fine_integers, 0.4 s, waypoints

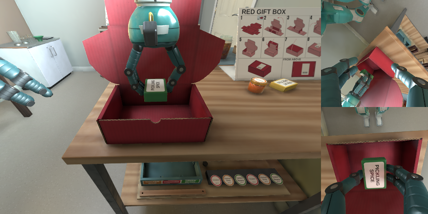R 461 -14 116, 0 0 -100, 4 100 0, 45, tips 0 -31 146, 12 31 147, -12 31 147. L 407 196 144, -3 -64 -77, 78 47 -42, 76, tips 0 47 146, 12 -46 146, -12 -47 146. Base. Head -4 37. Camera 195 -6 258, 80 -6 -60, -7 -100 0
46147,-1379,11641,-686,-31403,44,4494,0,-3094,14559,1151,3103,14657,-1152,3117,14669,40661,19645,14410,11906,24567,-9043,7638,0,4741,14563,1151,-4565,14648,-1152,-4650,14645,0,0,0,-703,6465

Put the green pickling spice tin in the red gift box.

46132,-1177,5873,-667,-31403,32,2997,0,-1732,14257,1152,2035,14462,-1151,2049,14474,40618,19634,14347,11903,24567,-9044,7617,0,4751,14561,1151,-4599,14648,-1152,-4617,14645,-26,-9,5,-703,6465
